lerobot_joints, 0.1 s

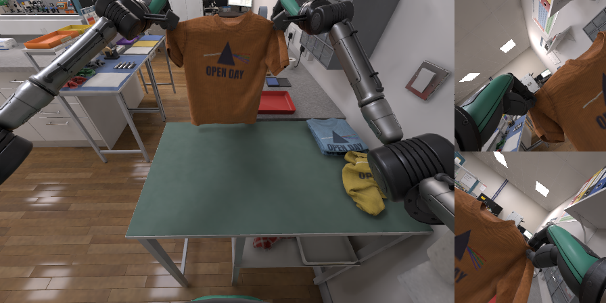R joints 67 18 -28 68 31 -38 7, 766 -150 1298, 72 18 -67, 65 18 74, 0, tips 15 48 121, 20 61 126, 3 56 124, -12 52 122, -28 54 109. L joints 77 33 -55 72 27 -35 39, 758 170 1302, 73 -12 -67, -66 11 -74, 0, tips 14 -45 123, 21 -50 125, 3 -52 126, -13 -47 122, -27 -49 110. Torso joints 367. Base. Head 0 44. Camera 93 0 1427, 70 0 -71, 0 -100 0
{"right_j1.pos": 66.5, "right_j2.pos": 18.2, "right_j3.pos": -27.6, "right_j4.pos": 67.7, "right_j5.pos": 30.9, "right_j6.pos": -38.0, "right_j7.pos": 6.9, "right_grip.pos": 0, "right_thumb_x.pos": 15.0, "right_thumb_y.pos": 48.3, "right_thumb_z.pos": 120.7, "right_index_x.pos": 19.8, "right_index_y.pos": 60.8, "right_index_z.pos": 126.0, "right_middle_x.pos": 3.2, "right_middle_y.pos": 55.8, "right_middle_z.pos": 124.1, "right_ring_x.pos": -12.3, "right_ring_y.pos": 51.9, "right_ring_z.pos": 121.6, "right_little_x.pos": -27.9, "right_little_y.pos": 54.4, "right_little_z.pos": 108.9, "left_j1.pos": 77.2, "left_j2.pos": 32.8, "left_j3.pos": -54.6, "left_j4.pos": 72.5, "left_j5.pos": 26.8, "left_j6.pos": -34.7, "left_j7.pos": 38.5, "left_grip.pos": 0, "left_thumb_x.pos": 13.7, "left_thumb_y.pos": -45.0, "left_thumb_z.pos": 123.2, "left_index_x.pos": 20.7, "left_index_y.pos": -49.8, "left_index_z.pos": 125.5, "left_middle_x.pos": 3.4, "left_middle_y.pos": -52.0, "left_middle_z.pos": 125.8, "left_ring_x.pos": -12.9, "left_ring_y.pos": -46.6, "left_ring_z.pos": 121.9, "left_little_x.pos": -27.2, "left_little_y.pos": -49.1, "left_little_z.pos": 109.6, "t1.pos": 367.0, "forward.pos": 0.0, "left.pos": 0.0, "turn_left.pos": 0.0, "pan.pos": 0.0, "tilt.pos": 43.9}

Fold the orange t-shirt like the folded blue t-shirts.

{"right_j1.pos": 65.8, "right_j2.pos": 18.6, "right_j3.pos": -27.5, "right_j4.pos": 68.9, "right_j5.pos": 30.5, "right_j6.pos": -38.5, "right_j7.pos": 7.4, "right_grip.pos": 0, "right_thumb_x.pos": 18.5, "right_thumb_y.pos": 66.8, "right_thumb_z.pos": 110.5, "right_index_x.pos": 19.6, "right_index_y.pos": 40.4, "right_index_z.pos": 117.9, "right_middle_x.pos": 4.4, "right_middle_y.pos": 50.6, "right_middle_z.pos": 122.0, "right_ring_x.pos": -12.3, "right_ring_y.pos": 52.5, "right_ring_z.pos": 121.6, "right_little_x.pos": -27.8, "right_little_y.pos": 54.4, "right_little_z.pos": 108.9, "left_j1.pos": 76.5, "left_j2.pos": 33.3, "left_j3.pos": -54.4, "left_j4.pos": 73.6, "left_j5.pos": 26.5, "left_j6.pos": -35.2, "left_j7.pos": 39.0, "left_grip.pos": 0, "left_thumb_x.pos": 19.4, "left_thumb_y.pos": -72.7, "left_thumb_z.pos": 108.1, "left_index_x.pos": 19.0, "left_index_y.pos": -32.7, "left_index_z.pos": 117.0, "left_middle_x.pos": 4.7, "left_middle_y.pos": -41.4, "left_middle_z.pos": 120.3, "left_ring_x.pos": -12.9, "left_ring_y.pos": -47.1, "left_ring_z.pos": 121.6, "left_little_x.pos": -27.1, "left_little_y.pos": -49.5, "left_little_z.pos": 109.6, "t1.pos": 367.0, "forward.pos": -0.1, "left.pos": 0.0, "turn_left.pos": 0.0, "pan.pos": 0.0, "tilt.pos": 43.9}
